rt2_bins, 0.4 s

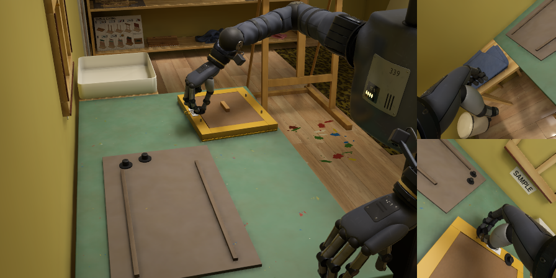R 428 -420 81, 1 -1 -100, 100 1 1, 9, tips 15 35 124, 24 58 125, 6 59 125, -10 42 56, -22 42 51. L 470 390 174, 1 -1 -100, -98 17 -1, 72, tips 15 -3 125, 21 -90 125, 4 -91 125, -12 -91 122, -28 -93 108. Camera 865 808 688, -31 -82 -48, -93 35 0

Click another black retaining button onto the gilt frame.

0 125 125 116 128 129 126 255 128 128 128 128 128 128 128 128 128 128 128 128 128 128 128 128 128 128 128 128 128 63 128 128 128 128 128 128 128 128 128 128 128 128 128 128 128
